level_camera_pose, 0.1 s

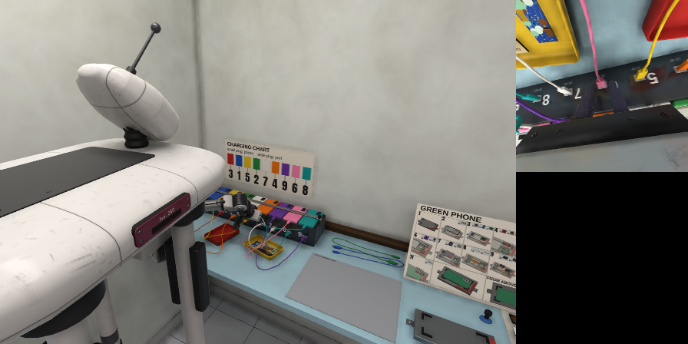R 4 688 1187, 33 75 57, -87 0 50, 27. Base. Camera 752, 1 34 94, 100 -2 0
R501672547533575557413500550027 B500500500

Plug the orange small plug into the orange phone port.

R493668541530579554413499549023
